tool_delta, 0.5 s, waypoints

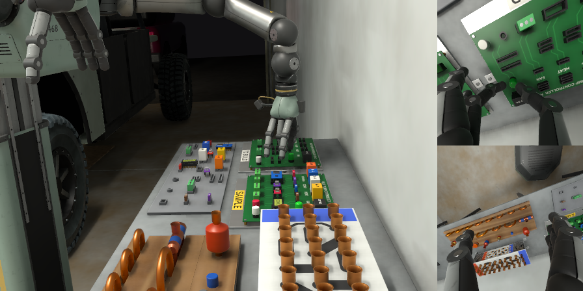R -251 74 788, 0 100 0, 37 0 93, 126, tips 0 -75 145, 23 74 147, 0 74 147, -23 74 147. L 171 384 1324, 0 100 0, 56 0 83, 15, tips 0 19 144, 23 -78 145, 0 -14 146, -23 -77 145. Base. Camera 448, -2 27 96, 100 6 0

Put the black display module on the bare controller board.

R501500500t500500500i500500500m500500500r500500500 L675409486499499457529t500513501i500477485m500485501r500476485 B500500500
